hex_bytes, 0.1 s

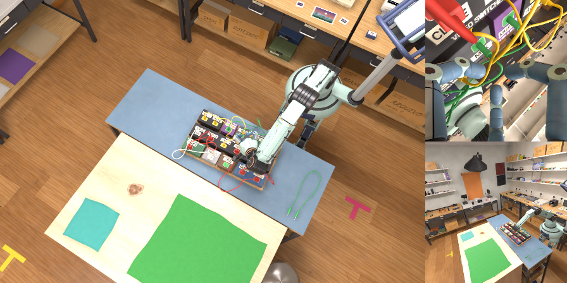R 187 1510 654, -14 58 80, -14 -81 56, 27, tips 0 -23 133, 18 10 133, -18 10 133. Base. Camera 1626, 2 92 38, 100 -2 0

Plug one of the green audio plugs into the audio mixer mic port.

7D37F974C84B8B27D1D3C80080F800800800800800800800800800800
